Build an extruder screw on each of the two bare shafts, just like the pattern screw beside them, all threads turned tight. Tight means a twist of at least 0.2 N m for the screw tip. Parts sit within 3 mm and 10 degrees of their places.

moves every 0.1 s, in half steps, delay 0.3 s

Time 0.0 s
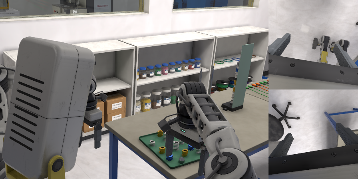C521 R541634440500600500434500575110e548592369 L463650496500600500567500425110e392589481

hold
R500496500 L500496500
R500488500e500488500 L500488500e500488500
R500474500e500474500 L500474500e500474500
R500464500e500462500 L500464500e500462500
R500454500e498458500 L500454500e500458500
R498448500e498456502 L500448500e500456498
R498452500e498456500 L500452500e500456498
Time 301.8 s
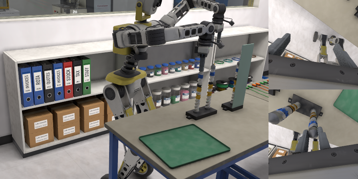C521 R591622637500600500450500414023e527574605 L629609730500600500444500417110e596549794

R502500498500612500500
R502500498500612500500
R502500498500610500500
R500500498500610502500
R500500498500604502500e498482506
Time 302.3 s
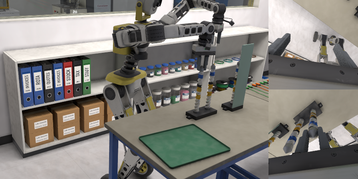C521 R591622637500600500401500489023e526571606 L629609730500600500444500417110e596549795

R500500498500566500500
R500500498500524500500
hold
hold
R500500498500500500511
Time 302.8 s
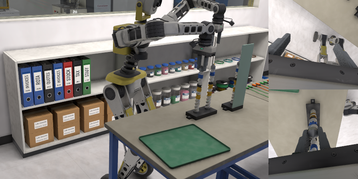C521 R591622637500600500430500571023e526567607 L629609730500600500444500417110e596549795

hold
hold
hold
R500500502500474500500
R500500502500430500500
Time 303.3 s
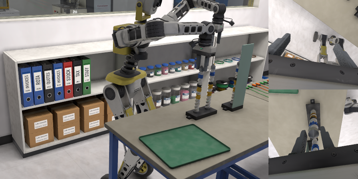C521 R591622637500600500431500572034e526567607 L629609730500600500444500417110e596549794

R500500500500400500500
R500502500500392500500
R500500500500390500500
R500500500500388500500
R500500500500388500500
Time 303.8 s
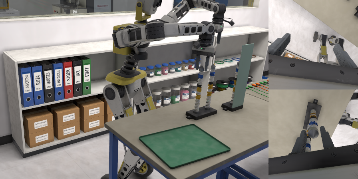C521 R591622637500600500407500536034e526569606 L629609730500600500444500417110e596549794

R500500500500390500500
R500500500500390500500
R500500500500390498500e502502500
R500502500500390500500
R500500500500388500500
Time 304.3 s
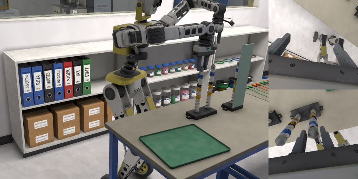C521 R591622637500600500428500430034e527574605 L629609730500600500444500417110e596549794

R500500500500388500500
R500500500500390500500
R500500500500390500500
R500500500500388500500
R500500500500388500500
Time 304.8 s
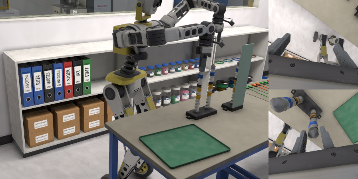C521 R591622637500600500523500403034e527576605 L629609730500600500444500417110e596549795

R500500500502390500500
R500500500502390500500
R500500500500390500500
R500500500500390500500
R500502500500388500500e500502500
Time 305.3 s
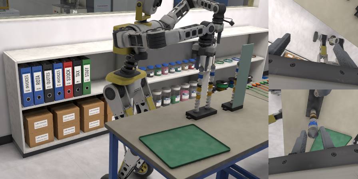C521 R591622637500600500595500470034e528579605 L629609730500600500444500417110e596549795

R500500500500388500500
R500498500500390500500
R500500500500390500500
R500500500500390500500
R500500500500388500500
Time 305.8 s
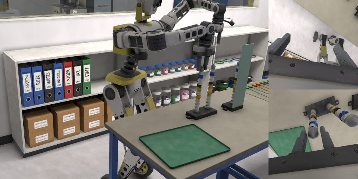C521 R591622637500600500575500567034e528580605 L629609730500600500444500417110e596549795

R500500500500388500500
R500500500500414500500
R500502500500458500500
hold
R500500500
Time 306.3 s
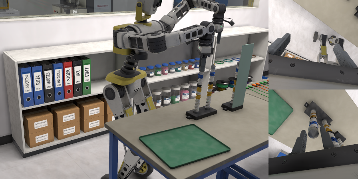C521 R591622637500600500491500600034e529582605 L629609730500600500444500417110e596549794

R500498500500500500466
hold
hold
hold
hold
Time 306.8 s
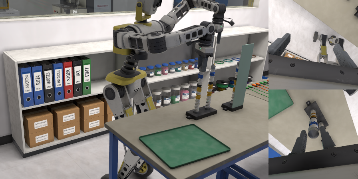C521 R591622637500600500472500596025e529583605 L629609730500600500444500417110e596549794

hold
R502500500500548500500
R502500500500594500500
R502500500500610500500e498488500
R500500500500610500500
R500500500500610500500
R500500500500612500500
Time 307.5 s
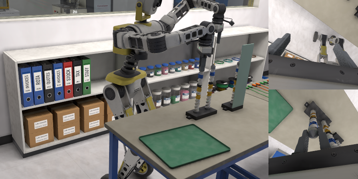C521 R591622637500600500506500600025e529582605 L629609730500600500444500417110e596549794

R502500500500612500500
R502500500500610500500
R502500500500610500500
R500500500500612500500
R500500500500612500500e500488502
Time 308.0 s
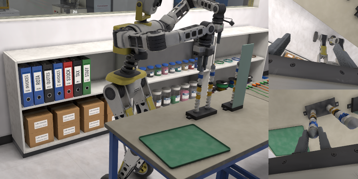C521 R591622637500600500593500537025e528580605 L629609730500600500444500417110e596549794

R500500500500610500500
R502500500500610502500
R502500500500612502500
R502500500500612500500
R500500500500610500500e494484500
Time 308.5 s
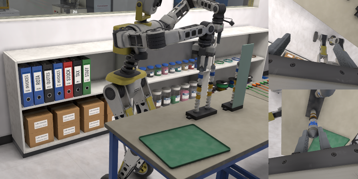C521 R591622637500600500580500439025e528578605 L629609730500600500444500417110e596549795

R500500500500610500500
R500500500500612500500
R502500500500612500500
R502500500500610500500
R502500500500610500500
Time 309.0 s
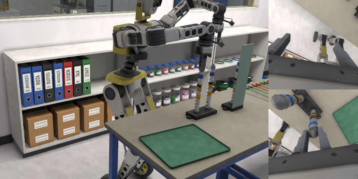C521 R591623637500600500489500401025e527575605 L629609730500600500444500417110e596549795

R500500500500612500500
R500500500500612500500
R500500500500610500500
R502500500500610500500
R502500500500610502500e500482506
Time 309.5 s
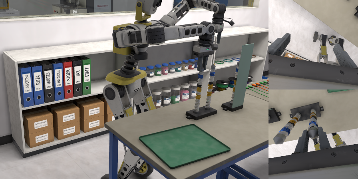C521 R591623637500600500409500459025e526572605 L629609730500600500444500417110e596549795

R502500500500612502500
R500500500500604500500
R500500500500564500500
R500500500500524500500
hold
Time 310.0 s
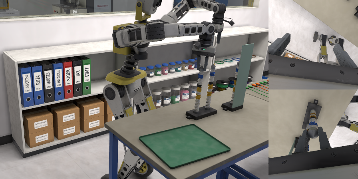C521 R591623637500600500418500557025e526568606 L629609730500600500444500417110e596549794

hold
R502500500500500500510
hold
hold
hold
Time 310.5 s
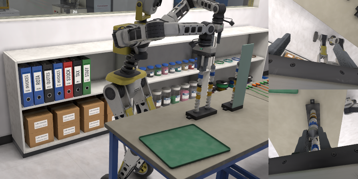C521 R591623637500600500430500572027e526568606 L629609730500600500444500417110e596549795

R498500500500492500500
R500500500500454500500
R500500500500412500500
R500500500500392500500
R500500498500390500500
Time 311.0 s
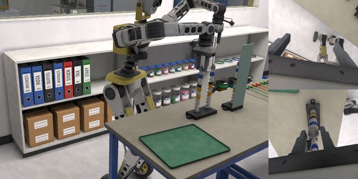C521 R591623637500600500421500561035e526569606 L629609730500600500444500417110e596549795

R500500498500390500500
R500500500500390500500
R500500500500388500500
R500500500500388500500
R500500500500390498500
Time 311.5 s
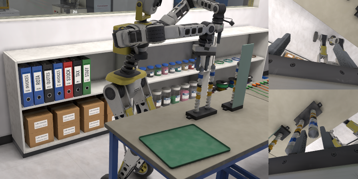C521 R591623637500600500406500465035e527573605 L629609730500600500444500417110e596549795

R500502500500390498500e498504498
R500500500500388500500
R500500500500388500500
R500500500500390500500
R500500500500390500500
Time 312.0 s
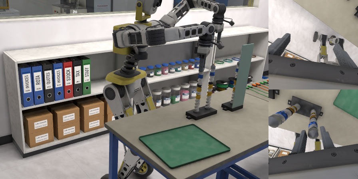C521 R591623637500600500482500402035e527575605 L629609730500600500444500417110e596549795

R500500502500388500500
R500500500500388500500
R500500500500390500500
R500500500500390500500
R500500500500388500500
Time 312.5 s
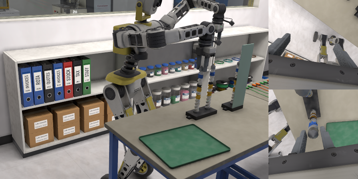C521 R591623637500600500576500435035e528578605 L629609730500600500444500417110e596549795

R500500500500388500500
R500502500500390500500e500502500
R500500500500390500500
R500498500500390500500
R500500500500388500500
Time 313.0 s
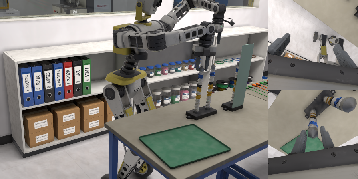C521 R591623637500600500595500531035e528580605 L629609730500600500444500417110e596549795

R500500500500388500500
R500500500500390500500
R500500500500390500500
R500500500500396500500
R500500500500434500500
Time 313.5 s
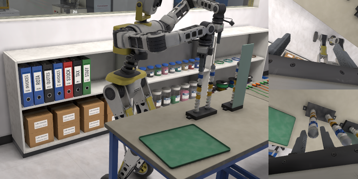C521 R591623637500600500522500598035e528582605 L629609730500600500444500417110e596549795

hold
hold
R500500500500500500465
hold
hold
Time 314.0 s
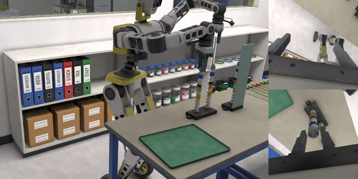C521 R591623637500600500472500596035e529583605 L629609730500600500444500417110e596549794

hold
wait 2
R500500500500546500500
R500500500500592500500
R500500500500610500500e498488500
R500500500500610500500
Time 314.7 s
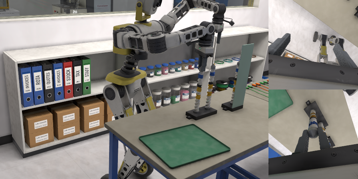C521 R591623637500600500485500599024e529583605 L629609730500600500444500417110e596549794

R500500500500610500500
R500500500500612502500
R500500500500612502500
R500500500500610500500
R500500500500610500500
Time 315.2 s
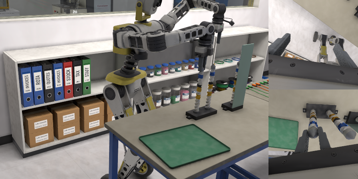C521 R591623637500600500577500564024e528581605 L629609730500600500444500417110e596549794

R500500500500612500500
R500500500500612500500e496486500
R502500500500612500500
R502500500500610500500
R502500500500610500500
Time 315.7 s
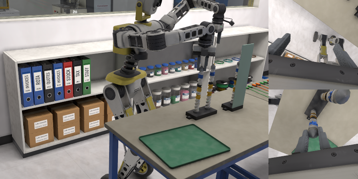C521 R591623637500600500597500477024e528580605 L629609730500600500444500417110e596549795

R502500500500612500500
R502500500500612500500
R502500500500610500500
R502500500500610500500
R502500500500612500500
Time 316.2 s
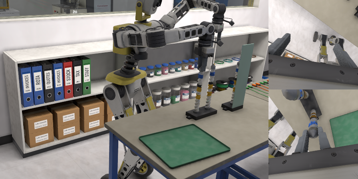C521 R591623637500600500520500402024e527577605 L629609730500600500444500417110e596549795

R502500500500612500500e496484502
R502500498500612500500
R502500498500610500500
R502500498500610500500
R502500498500612500500
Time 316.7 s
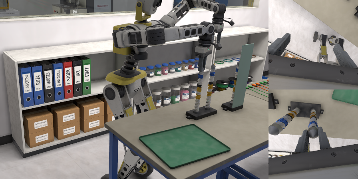C521 R591623637500600500433500426024e527574605 L629609730500600500444500417110e596549795

R502500498500612500500
R502500498498612502500
R500500498500612502500
R500500498500604500500e498484504
R500500498500564500500
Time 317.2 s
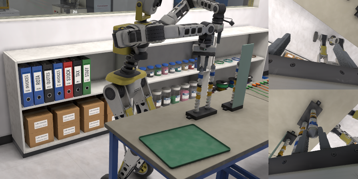C521 R591623637500600500402500519024e526571606 L629609730500600500444500417110e596549795

R500500498500524500500
hold
hold
R500500498500500500510
hold
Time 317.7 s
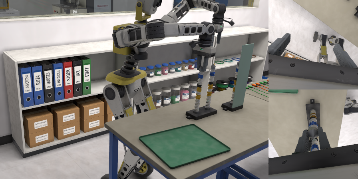C521 R591623637500600500430500572024e526569606 L629609730500600500444500417110e596549795

hold
hold
R500500502500492500500
R500502502500454500500
R500502500500412500500
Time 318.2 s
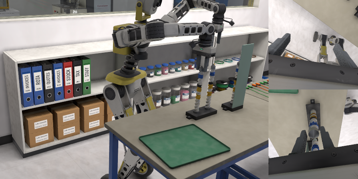C521 R591623637500600500430500572034e526569606 L629609730500600500444500417110e596549794

R500500500500392500500
R500500500500390500500
R500500500500390500500
R500500498498390500500
R500500500500388500500
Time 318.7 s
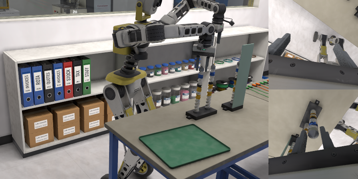C521 R591623637500600501401500516034e526571606 L629609730500600500444500417110e596549795

R500500502500388500500e500508498
R500500500500390500500
R500500500500390500500
R500500500500390500500
R500500500500390500500
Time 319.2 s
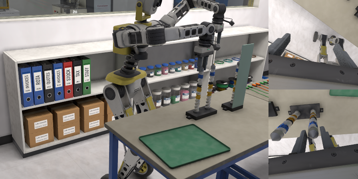C521 R591623637500600500444500417034e527574605 L629609730500600500444500417110e596549795

R500500500500388500500
R500500500502388500500
R500500500502390500500e498504498
R500500500500390500500
R500500500500390500500
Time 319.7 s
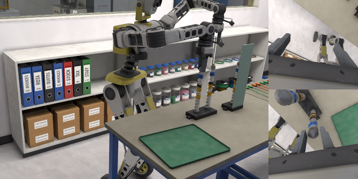C521 R591623637500600500543500410034e528578605 L629609730500600500444500417110e596549795

R500500500500390500500
R502500500500390500500
R500500500500396500500
R500500500500434500500
R500500500500476500500
